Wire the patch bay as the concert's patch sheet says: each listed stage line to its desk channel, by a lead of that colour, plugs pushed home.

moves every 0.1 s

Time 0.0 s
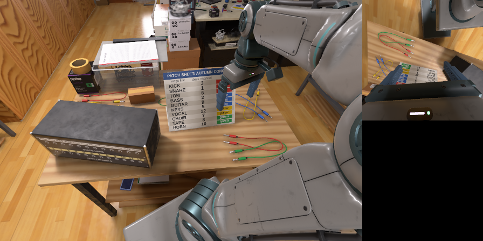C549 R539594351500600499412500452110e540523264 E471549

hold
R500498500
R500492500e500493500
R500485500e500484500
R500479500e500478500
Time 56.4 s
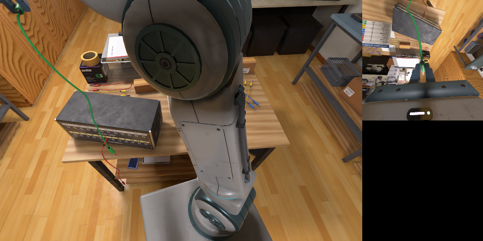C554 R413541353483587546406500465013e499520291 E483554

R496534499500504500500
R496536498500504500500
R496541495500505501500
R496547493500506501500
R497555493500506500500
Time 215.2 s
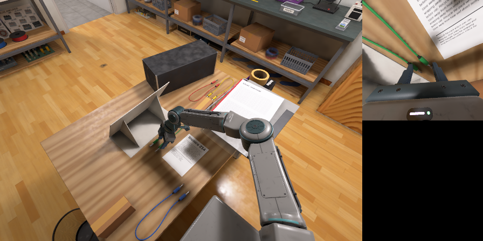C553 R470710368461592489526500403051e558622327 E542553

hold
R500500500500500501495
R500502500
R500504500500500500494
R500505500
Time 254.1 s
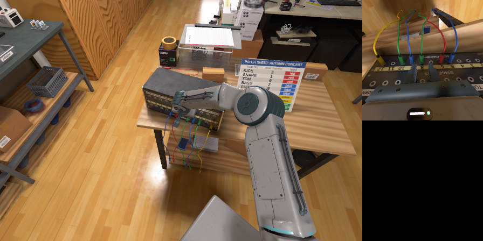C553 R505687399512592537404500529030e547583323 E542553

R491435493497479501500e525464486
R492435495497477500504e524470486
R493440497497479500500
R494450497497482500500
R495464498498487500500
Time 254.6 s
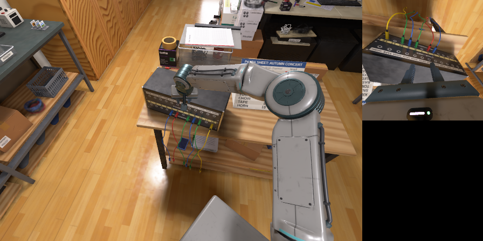C553 R501655396498594535400500493040e558568316 E542553

R497478499499492500500
R498490500499496500500
R500497500500499500503
hold
hold
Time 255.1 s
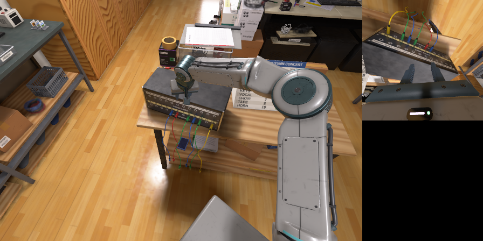C553 R500649396495594534401500485043e559566315 E542553

hold
hold
hold
hold
hold
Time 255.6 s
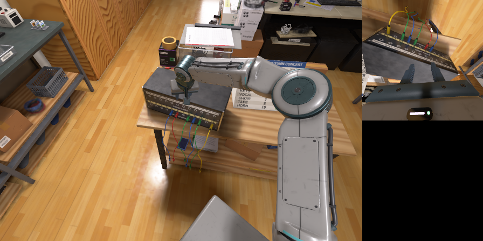C553 R500649396495594534401500485043e559566315 E542553

hold
B502500497
B505500491
B509500483
R501500501 B514500476
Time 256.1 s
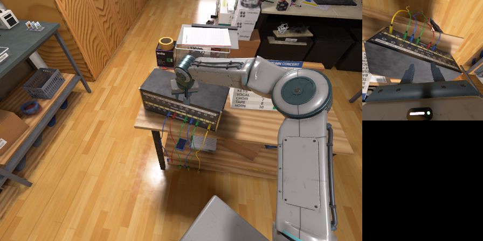C553 R500649396495594534401500485043e561566316 E542553

R502500501 B518499469
B523499462
B526499455
B530499451
B533498444
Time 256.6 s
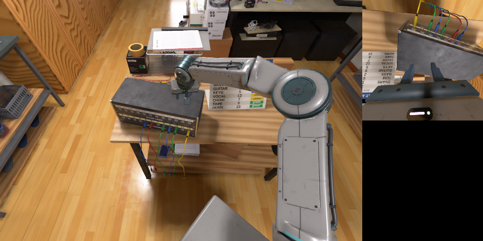C553 R500649396495594534401500485043e560566315 E542553

R501499500 B537498439
B540498434
R502500500 B543497430
B545497424
R502500500 B547496421
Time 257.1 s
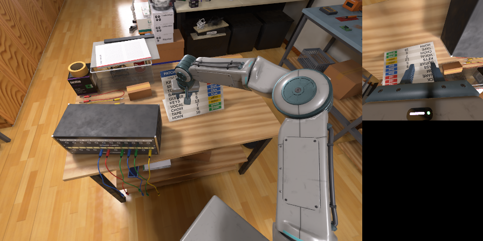C553 R501649396495594534401500486043e560566315 E542553

B549496420
B550496417
B551496417
B551496415
B552495414
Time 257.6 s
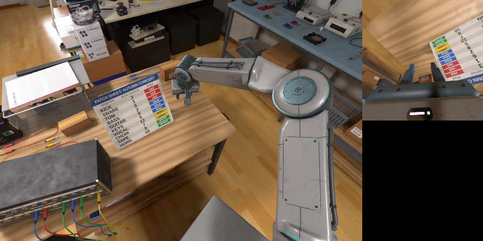C553 R501649396495594534401500485043e565566316 E542553

B552495414
B551495416
B550496419
B549496420
B547496422
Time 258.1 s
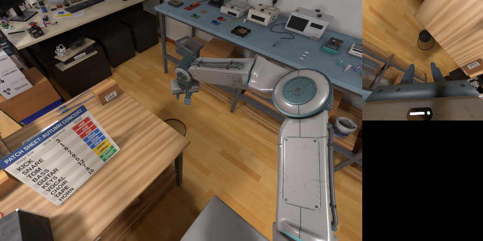C553 R501649396495594534401500485043e560566315 E542553

B545496424
B543496430
B540497435
B537497440
R499499499 B534497445
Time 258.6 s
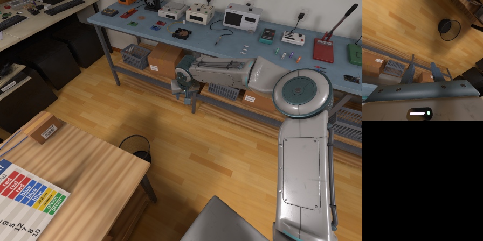C553 R501649396495594534401500485043e560566315 E542553

B531498450
B527498457
B523498464
R499499499 B519498470
R499500499 B515499478
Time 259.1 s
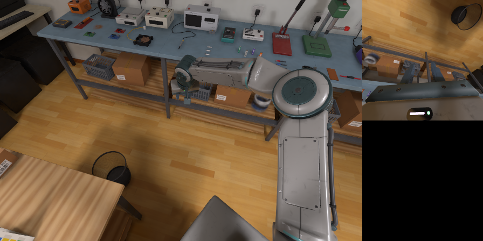C553 R500649396495594534401500485043e559566315 E542553

B510499485
R498500499 B506499491
hold
B503499500
B507499505
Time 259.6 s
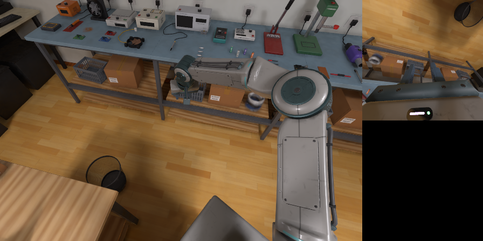C553 R500649396495594534401500485043e559566315 E542553

B512499511
B516499519
B521500526
R499499499 B526500532
R499500500 B530500538
